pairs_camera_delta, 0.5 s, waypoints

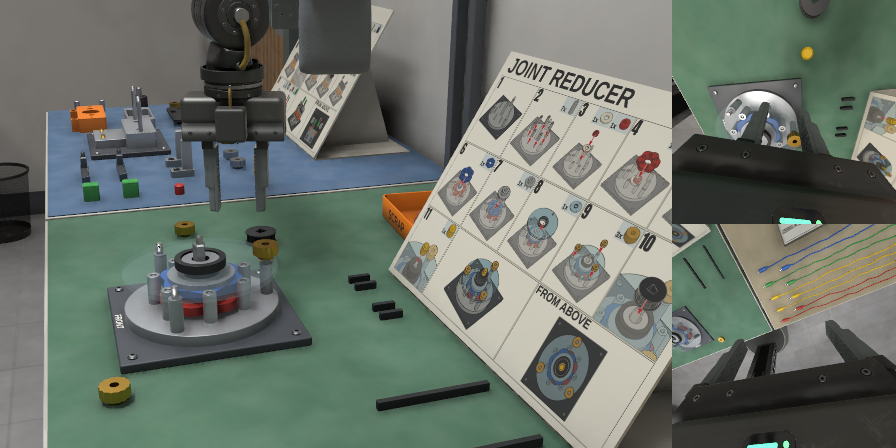R -9 -77 295, -1 94 34, 15 34 -93, 110. L -112 -28 927, 0 94 34, 100 0 1, 41. Base. Camera 398, 1 -94 -34

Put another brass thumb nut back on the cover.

R: position x=+0 y=+0 z=+0 | L: position x=-52 y=-30 z=+85 rotation rx=+0.3 ry=-49.9 rz=-18.0 | base forward=+0 left=+0 turn_left=+0.0
